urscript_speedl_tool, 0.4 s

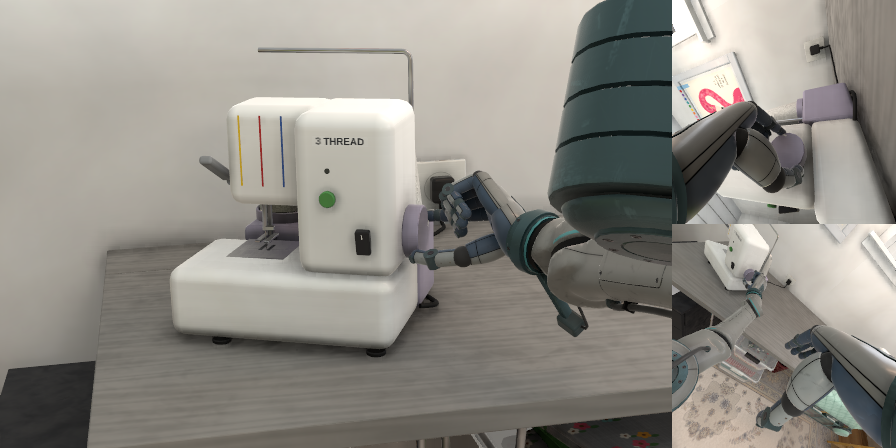R 404 142 741, 0 100 0, -15 0 99, 93, tips 15 -10 122, 21 103 119, 4 105 123, -13 105 119, -28 101 98. L 90 318 1134, -90 25 36, -22 45 -87, 27, tips 17 -15 122, 17 -83 123, 7 -33 70, -8 -29 64, -17 -31 56. Camera 435, -1 26 97, 100 3 0

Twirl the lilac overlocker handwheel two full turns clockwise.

speedl(in_tool([0.000, 0.000, 0.000, 0.00, 0.00, 0.00]), a=5) # right
rq_move(0) # right
set_thumb([0.000, 0.000, 0.000]) # right
set_index([0.000, 0.000, 0.000]) # right
set_middle([0.000, 0.000, 0.000]) # right
set_ring([0.000, 0.000, 0.000]) # right
set_little([0.000, 0.000, 0.000]) # right
speedl(in_tool([-0.002, 0.005, 0.000, 0.45, 0.58, -1.16]), a=5) # left
rq_move(224) # left
set_thumb([0.002, -0.005, 0.000]) # left
set_index([0.002, 0.007, -0.002]) # left
set_middle([0.000, 0.000, 0.000]) # left
set_ring([0.000, 0.000, 0.000]) # left
set_little([0.000, 0.000, 0.000]) # left
